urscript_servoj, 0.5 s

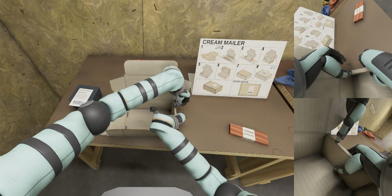R joints 21 4 -35 98 9 -128 151, 461 -136 810, 36 0 -93, 34 -93 13, 12, tips 16 23 104, 18 54 104, 5 40 106. L joints 72 -1 -53 51 74 -74 14, 510 -150 868, -3 16 -99, -43 89 16, 31, tips 13 -17 105, 18 -61 105, 3 -61 105. Torso joints 270. Base. Head 0 45. Camera 119 1 1393, 64 0 -77, 0 -100 0
servoj([0.3636, 0.0753, -0.6026, 1.7107, 0.1560, -2.2416, 2.6318]) # right
rq_move(218) # right
set_thumb([0.016, 0.023, 0.104]) # right
set_index([0.018, 0.054, 0.104]) # right
set_middle([0.005, 0.040, 0.106]) # right
servoj([1.2515, -0.0237, -0.9333, 0.8932, 1.2965, -1.2943, 0.2448]) # left
rq_move(157) # left
set_thumb([0.013, -0.017, 0.105]) # left
set_index([0.018, -0.061, 0.105]) # left
set_middle([0.003, -0.061, 0.105]) # left
set_torso([0.270])
set_base([0.000, 0.000, 0.0000])
set_head([0.0017, 0.7862])

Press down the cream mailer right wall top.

servoj([0.3693, 0.0662, -0.5964, 1.7002, 0.1526, -2.2454, 2.6359]) # right
rq_move(157) # right
set_thumb([0.013, 0.017, 0.104]) # right
set_index([0.018, 0.064, 0.105]) # right
set_middle([0.005, 0.058, 0.105]) # right
servoj([1.2196, -0.0172, -0.9415, 0.8951, 1.2690, -1.2445, 0.2200]) # left
rq_move(210) # left
set_thumb([0.016, -0.024, 0.104]) # left
set_torso([0.269])
